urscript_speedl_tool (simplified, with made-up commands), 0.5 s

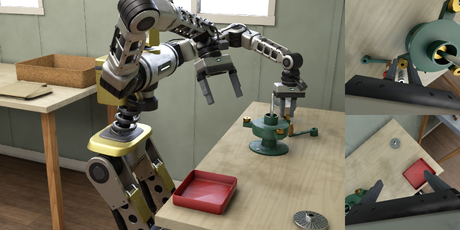R 156 334 1156, 32 86 -39, -78 0 -63, 110. L 448 504 1502, 0 100 1, -100 0 -5, 27. Base. Camera 1425, 0 32 95, 100 0 0

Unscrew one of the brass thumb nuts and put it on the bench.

right: speedl(in_tool([0.000, 0.000, 0.000, 0.00, 0.00, 0.00]), a=5)
right: rq_move(0)
left: speedl(in_tool([-0.001, 0.000, -0.018, 0.00, 0.00, 0.02]), a=5)
left: rq_move(223)
set_base([0.000, 0.000, 0.000])
